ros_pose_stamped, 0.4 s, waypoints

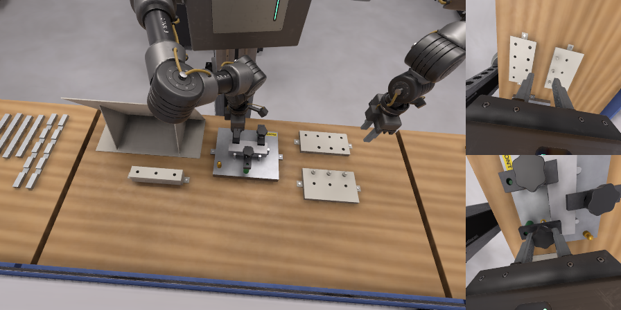R 299 -43 108, 0 0 -100, 99 -13 0, 36. L 430 359 227, 0 0 -100, 98 -19 0, 38. Base. Camera 811 -139 857, -47 8 -88, 11 99 3
right_pose: {position: {x: 0.2990, y: -0.0429, z: 0.1080}, orientation: {x: -0.750, y: -0.661, z: 0.000, w: 0.000}}
right_gripper: {position: 0.0358}
left_pose: {position: {x: 0.4300, y: 0.3590, z: 0.2267}, orientation: {x: -0.770, y: -0.638, z: 0.001, w: 0.000}}
left_gripper: {position: 0.0377}
base: {forward: 0.0000, left: 0.0000, turn_left: 0.000}

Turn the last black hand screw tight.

right_pose: {position: {x: 0.2990, y: -0.0416, z: 0.1079}, orientation: {x: -0.765, y: -0.643, z: 0.001, w: 0.000}}
right_gripper: {position: 0.0539}
left_pose: {position: {x: 0.4295, y: 0.3595, z: 0.2265}, orientation: {x: -0.770, y: -0.638, z: 0.000, w: 0.000}}
base: {forward: 0.0001, left: 0.0000, turn_left: 0.000}
